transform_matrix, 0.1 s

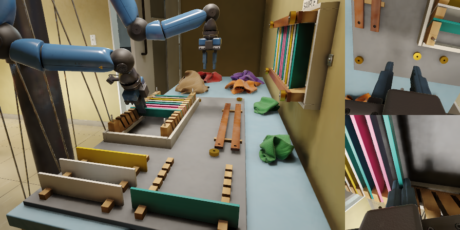R 317 31 73, 0 53 -85, 0 -85 -53, 5. L 527 339 193, 0 0 -100, -100 0 0, 32. Base. Camera 667 -728 328, -28 90 -32, 96 28 -3
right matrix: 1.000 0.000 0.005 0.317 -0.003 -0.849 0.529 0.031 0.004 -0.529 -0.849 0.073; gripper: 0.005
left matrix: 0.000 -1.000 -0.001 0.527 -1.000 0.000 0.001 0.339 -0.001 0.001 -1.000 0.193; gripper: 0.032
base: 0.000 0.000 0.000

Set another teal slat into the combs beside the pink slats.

right matrix: 1.000 -0.001 0.004 0.317 -0.002 -0.849 0.529 0.034 0.003 -0.529 -0.849 0.067; gripper: 0.018
left matrix: 0.000 -1.000 -0.001 0.527 -1.000 0.000 0.001 0.338 -0.001 0.001 -1.000 0.193
